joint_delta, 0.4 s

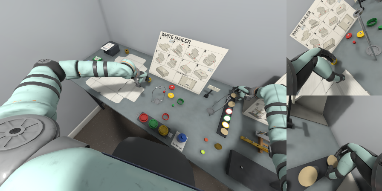R joints 42 39 -4 49 72 -66 -11, 621 -436 30, 0 0 -100, 97 22 0, 19, tips 14 17 91, 14 60 92, 5 37 55. L joints 63 61 -70 110 63 -59 64, 507 155 102, 0 0 -100, -89 45 0, 53, tips 13 -6 104, 17 -72 105, 3 -72 105. Torso joints 262. Base. Head 17 52. Camera 120 22 595, 51 18 -84, 29 -96 -3

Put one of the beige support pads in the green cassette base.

R504535505620555370609485t500504498i501495498m500500498 L500500500500500500500501t500500500i500500500m500500500 B500500500
